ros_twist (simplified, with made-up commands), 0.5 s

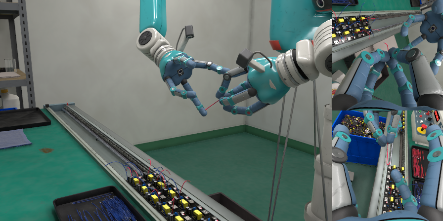R 466 -145 249, 14 90 -42, 79 -36 -49, 76, tips 0 -73 123, 72 0 123, 0 16 123, -94 0 110. L 471 -69 238, 14 -87 -47, 37 -40 84, 12, tips 0 11 123, 3 0 121, 0 -15 123, -4 0 122. Camera 943 304 348, -64 -74 -22, -76 65 0

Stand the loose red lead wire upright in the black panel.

right_twist: {linear: {x: 0.002, y: -0.002, z: -0.016}, angular: {x: 0.43, y: 0.10, z: 0.11}}
right_gripper: {position: 0.076}
right_thumb: {thumb_x: 0.000, thumb_y: 0.000, thumb_z: 0.000}
right_index: {index_x: 0.000, index_y: 0.000, index_z: 0.000}
right_middle: {middle_x: 0.000, middle_y: 0.000, middle_z: 0.000}
right_ring: {ring_x: 0.000, ring_y: 0.000, ring_z: 0.000}
left_twist: {linear: {x: -0.003, y: 0.012, z: 0.002}, angular: {x: -0.55, y: 1.36, z: 0.38}}
left_gripper: {position: 0.010}
left_thumb: {thumb_x: 0.000, thumb_y: 0.000, thumb_z: 0.000}
left_index: {index_x: 0.000, index_y: 0.000, index_z: 0.000}
left_middle: {middle_x: 0.000, middle_y: 0.000, middle_z: 0.000}
left_ring: {ring_x: 0.000, ring_y: 0.000, ring_z: 0.000}
